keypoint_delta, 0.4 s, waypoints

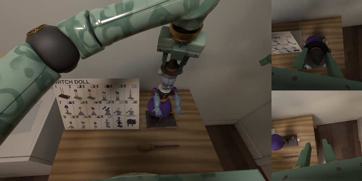R 453 258 327, -5 94 33, 99 0 14, 29. L 124 263 318, 8 96 25, 96 0 -29, 45. Base. Head -3 52. Camera 680, 0 79 61, 100 0 0

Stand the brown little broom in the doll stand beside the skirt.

R435495476500511436491511467 L490423501499499501499499500 B500500500
